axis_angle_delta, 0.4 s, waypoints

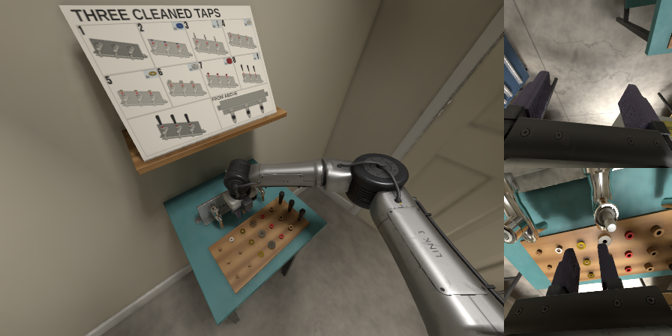R 560 -97 907, 0 0 -100, 31 -95 0, 28. L 356 353 1175, 0 0 -100, 0 -100 0, 94. Base. Head -19 44. Camera 238 -27 1424, 68 -23 -69, -32 -95 0

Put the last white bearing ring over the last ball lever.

right position: -5.5 5.6 -5.7; rotation: 0.38 0.92 0.10 0.2
left position: 0.0 0.0 0.0; rotation: 0.99 -0.16 0.00 0.1
base: 0.0 0.0 0.0
